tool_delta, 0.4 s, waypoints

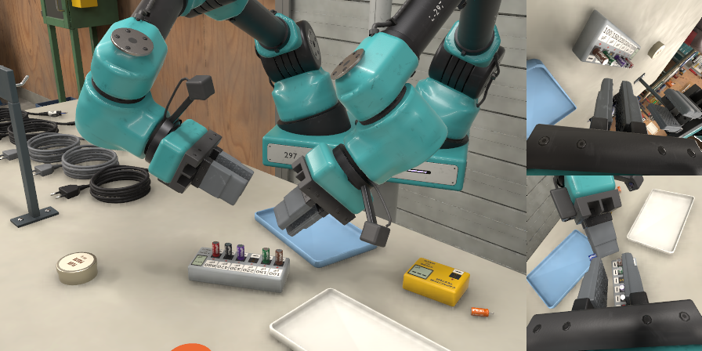R -37 299 672, 85 48 -21, -23 -1 -97, 21. L 31 350 674, -74 67 6, -65 -70 -29, 9. Camera 435, 0 39 92, 100 1 0

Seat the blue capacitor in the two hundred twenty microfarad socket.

R500500500 L504515523478479413492
